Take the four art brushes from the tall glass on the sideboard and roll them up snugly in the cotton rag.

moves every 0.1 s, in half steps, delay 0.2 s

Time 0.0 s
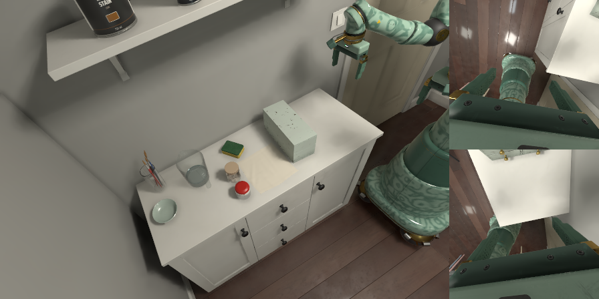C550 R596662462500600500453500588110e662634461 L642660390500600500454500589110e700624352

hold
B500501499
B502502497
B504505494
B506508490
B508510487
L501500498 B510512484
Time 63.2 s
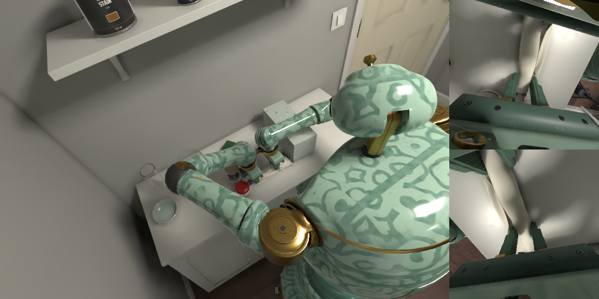C550 R515732404511599506453500588027e579670421 L493732389511599506547500412024e445639340

hold
hold
hold
hold
hold
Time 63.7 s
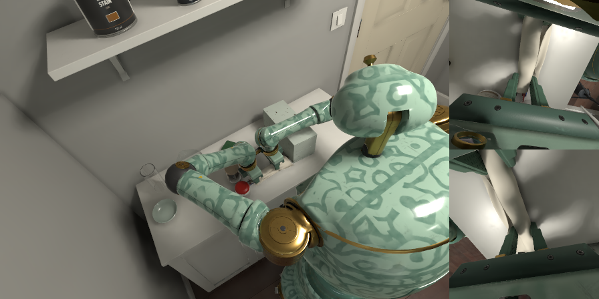C550 R515732404511599506453500588027e579670421 L493732389511599506547500412024e445639340

hold
hold
hold
hold
hold
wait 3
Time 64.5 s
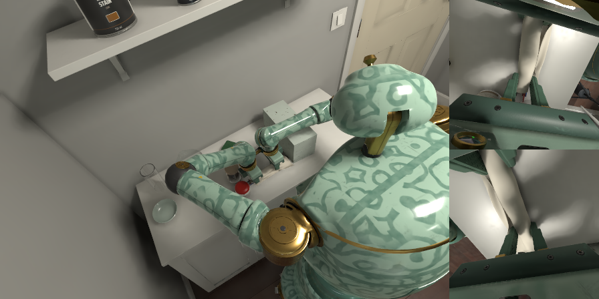C550 R515732404511599506453500588027e579670421 L493732389511599506547500412024e445639340

R500502500500500500509 L501504498500500500497
L501504498500500500509
L502504497498500499497
R500500500500502500509
hold
R500502500500502500509
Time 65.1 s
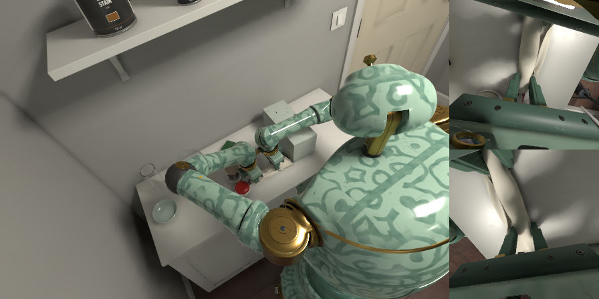C550 R515732404511599506453500588028e579670421 L493732389511599506547500412019e445639340

hold
hold
R500498500502500501500 L501500498
R498488503503498502500 L499490502502500501500
R494476510508498502500 L497478505505498503497
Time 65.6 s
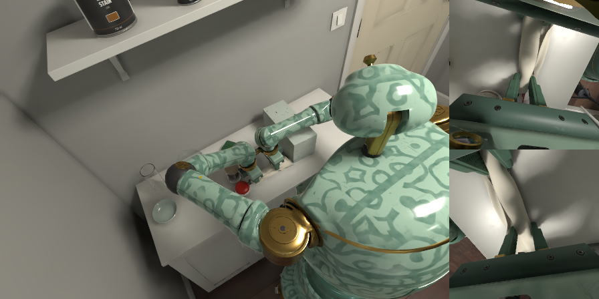C550 R515732404511599506453500588029e579670421 L493732389512599506547500412019e445639340

R492468516509496505500 L494470510509494505496
R489466522510492506497 L492468516512492507500
R485466528512490507496 L489466522513490510497
R480466532514488508500 L488464523513488510500
R482472529512490507497 L490470520512490507497
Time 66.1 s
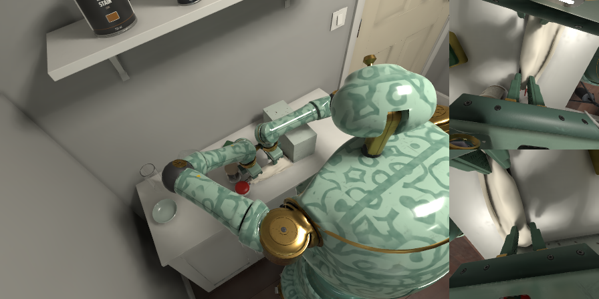C550 R512724409505599515449490585023e579665423 L491725392506599515551510415012e445634340

R492484514507494504500 L495484511
R498494503503498502497 L498496503502498501497
hold
R501500498500500500497
R501498498
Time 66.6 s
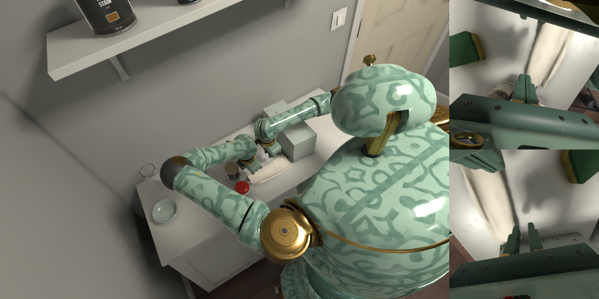C550 R510720413501598521445483582017e579664424 L490722395501598520555516418000e445631340

R500498500500500500497
hold
R501500498500500500497
R501500498
R501500498500500500497
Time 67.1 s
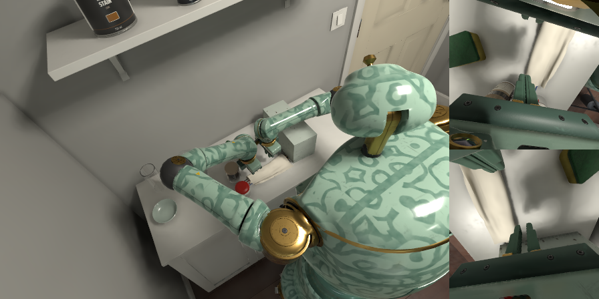C550 R510720413501598521445483582007e579663424 L490722395501598520555516418000e445631340

hold
R501500498499502502540 L499492497498502499500
R504500493493506500540 L495462490495508492500
R506500487488508500540 L488436481493512489500
R500504477486510501540 L481430474491514488500
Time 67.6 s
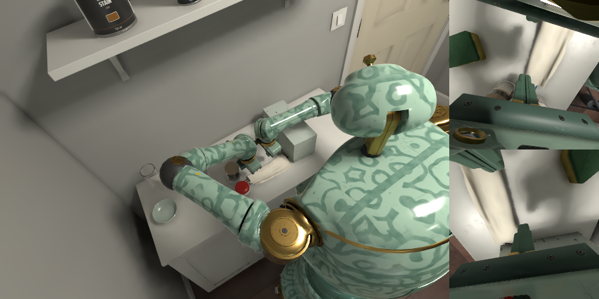C550 R510720413501598518447485583028e579664424 L489719395504598518553514417000e444629338

R494512471484510500540 L472440469488512488500
R489522468487508499500 L461452464488508488500
R486528468489504498500 L458464465491504492500
R487532476 L472480476
R492532486
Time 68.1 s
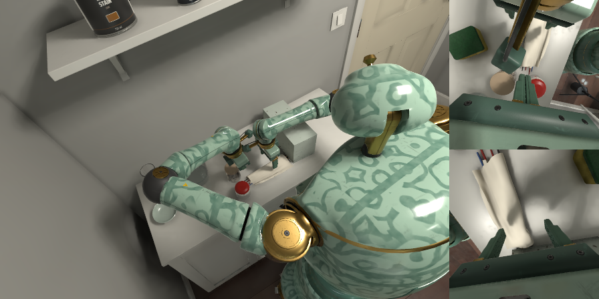C550 R509725406503600506453496588080e577667422 L481704387515598509547501412000e437624324

R498530496 L500498500498500499500
R499524497
R501514498
R502506497
R504504493
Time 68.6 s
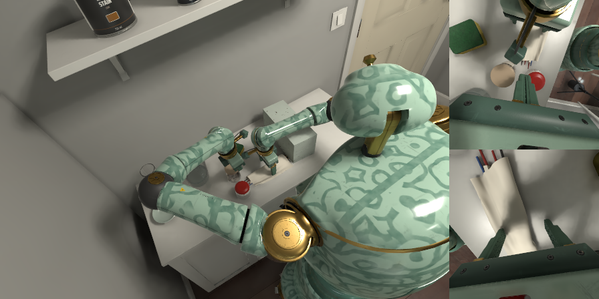C550 R507731404503600505453497588080e576671419 L480704386516598508547500412000e437623323

R507504488
R508504486
R509504485
R509504485
R509502489
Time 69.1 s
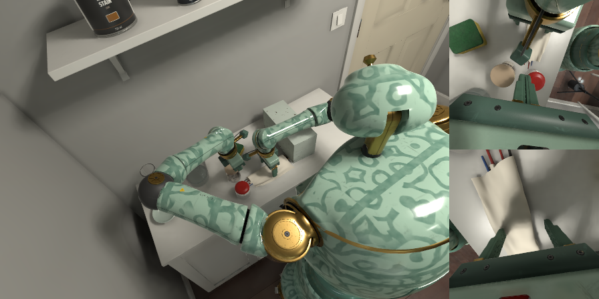C550 R509731401503600505453497588080e577671419 L480704386516598508547500412000e437623323

R507496492
R502486497
R498474503501500498500
R495470509497500498500
R493476512495500497500
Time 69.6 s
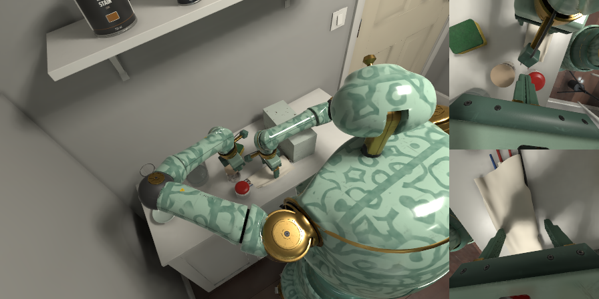C550 R510729400503600505453497588080e577669420 L480704386516598508547500412000e437623323

R492484516
R497492510498500499500
hold
hold
R501502498500500500476
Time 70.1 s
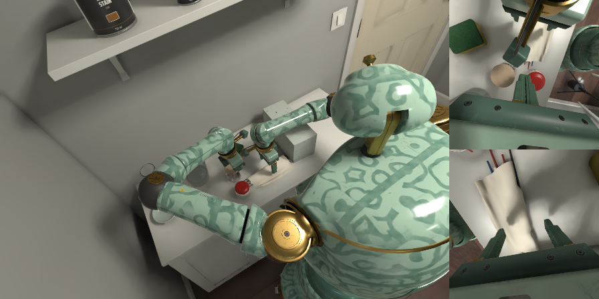C550 R508725402505600502453500588080e576667421 L480704386516598508547500412000e437623323

R503508495
R505514491
R504520493
R503522495
R502520497
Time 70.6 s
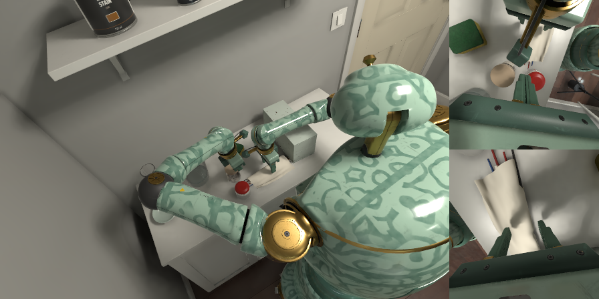C550 R509728401505600502453500588056e576669420 L480704386516598508547500412000e437623323

R501516498
R500510500
hold
hold
hold
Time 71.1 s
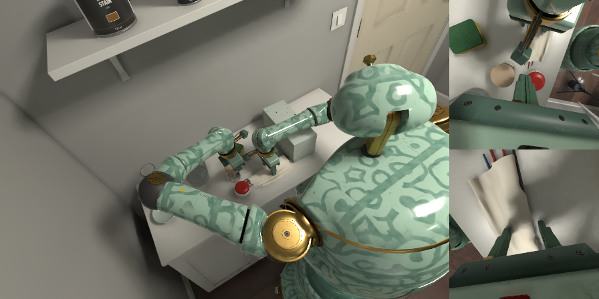C550 R509732401505600502453500588056e576671419 L480703386516598508547500412000e437623323

R500500500500500500497
hold
R500500500502500501497
hold
R501500498500500500497
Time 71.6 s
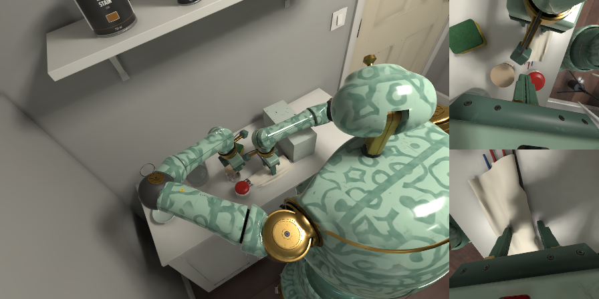C550 R509732401505600502453500588050e576671419 L480704386516598508547500412000e437623323

hold
R500500500500500500497
hold
R500500500502502501497
hold
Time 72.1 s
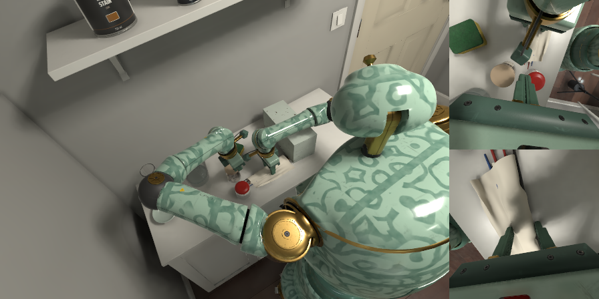C550 R509732401505600502453500588044e576671419 L480704386516598508547500412000e437623323

R500500500500500500497
hold
R500500500500500500497
hold
R503500499500500500497
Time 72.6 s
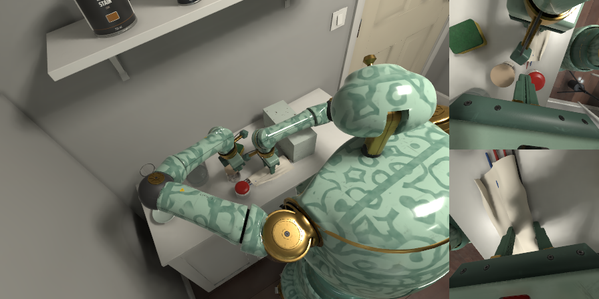C550 R509732401505600502453500588035e576671419 L480704386516598508547500412000e437623323

hold
R501500498500500500497
hold
R500500500500500500497
hold
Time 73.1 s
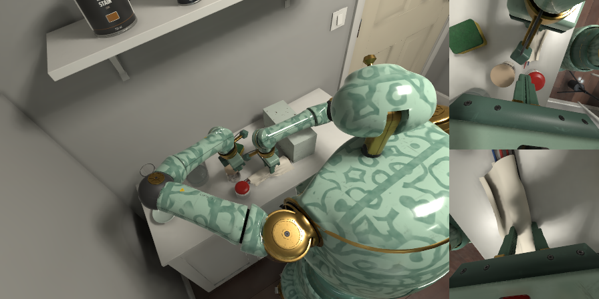C550 R509732401505600502453500588030e576671419 L480704386516598508547500412000e437623323

R500500500500500500497
hold
hold
hold
hold
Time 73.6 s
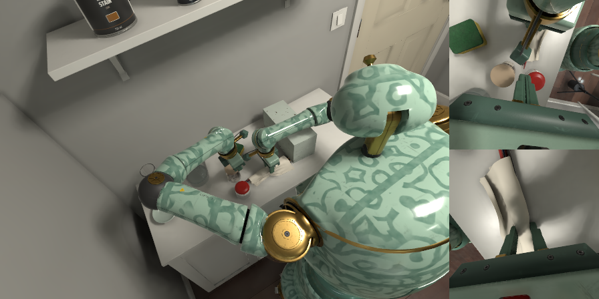C550 R509732401505600502453500588026e576671419 L480704386516598508547500412000e437623323

hold
hold
hold
hold
hold
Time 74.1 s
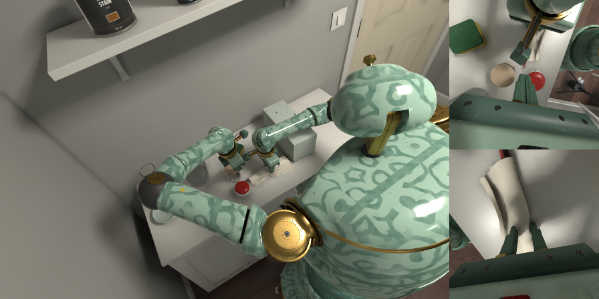C550 R509732401505600502453500588026e576671419 L480704386516598508547500412000e437623323

hold
hold
hold
hold
hold
hold
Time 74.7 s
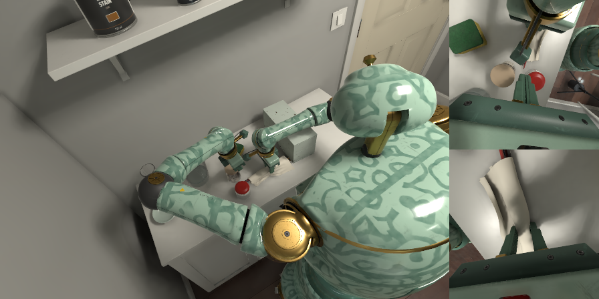C550 R509732401505600502453500588026e576671419 L480704386516598508547500412000e437623323

hold
hold
hold
hold
hold
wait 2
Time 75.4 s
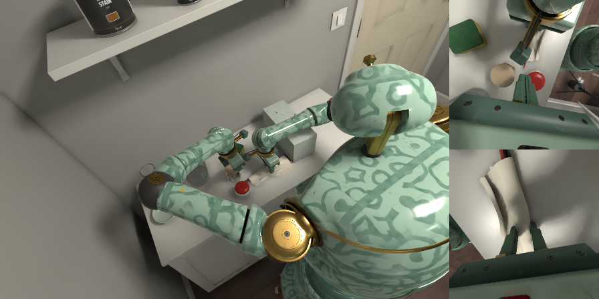C550 R509732401505600502453500588026e576671419 L480704386516598508547500412000e437623323

hold
hold
hold
hold
hold
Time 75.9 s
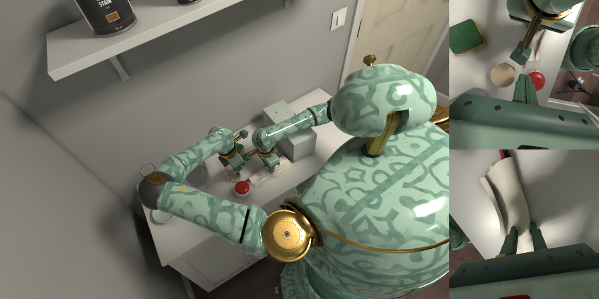C550 R509732401505600502453500588026e576671419 L480704386516598508547500412000e437623323

hold
hold
hold
hold
hold
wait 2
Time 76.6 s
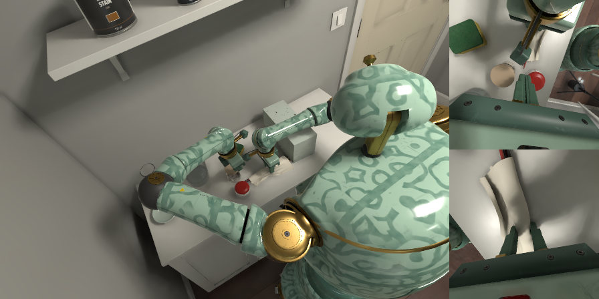C550 R509732401505600502453500588026e576671419 L480704386516598508547500412000e437623323

hold
hold
hold
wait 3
R500496500
R500490500502500501500
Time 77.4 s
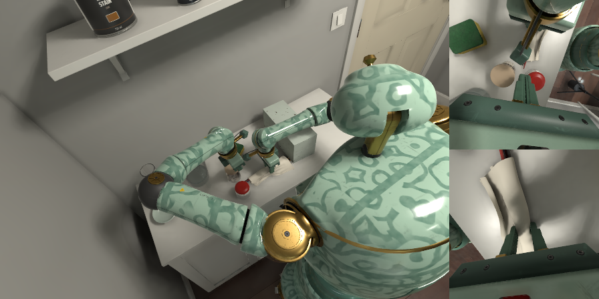C550 R509732401505600502453500588026e576671419 L480704386516598508547500412000e437623323

R500482500503498502500
R500474500503498502500
R497466505507496504500
R494462513511494505500
R490460520515490507500e502484508
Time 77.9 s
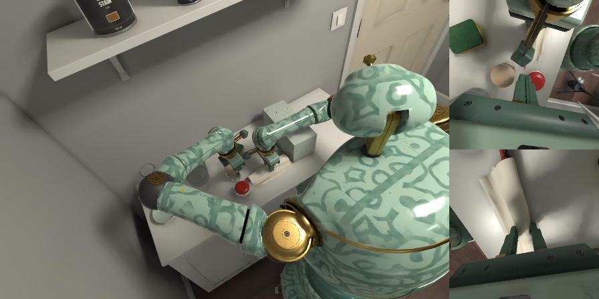C550 R509727401503600505452497588026e577668421 L480704386516598508547500412000e437623323

R489460526515488509500
R487464529514488508500
R487472529512490507500
R488480523509492505500
R491488518507494504500
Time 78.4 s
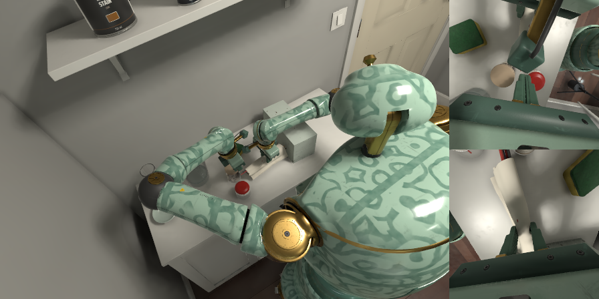C550 R506717408495598517444483581026e577664423 L480704386516598508547500412000e437623323

hold
hold
hold
hold
hold
